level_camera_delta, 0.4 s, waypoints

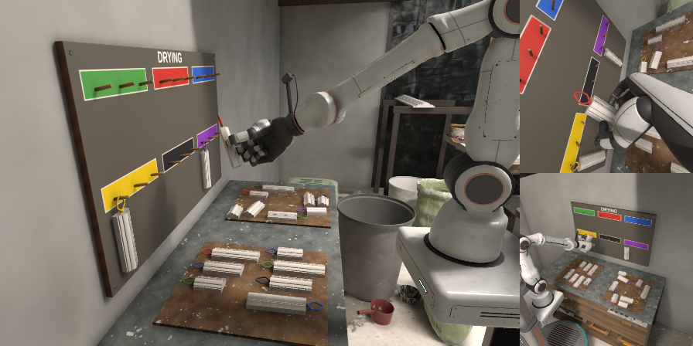R -100 222 876, -93 26 -26, -11 47 88, 25, tips 24 35 154, 24 99 156, 9 64 89, -14 61 79, -31 59 73. Base. Camera 1382, 0 32 95, 100 1 0

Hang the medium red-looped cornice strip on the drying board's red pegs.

R427417619540532526485t500509497i501491497m500500500r500500499l501500500
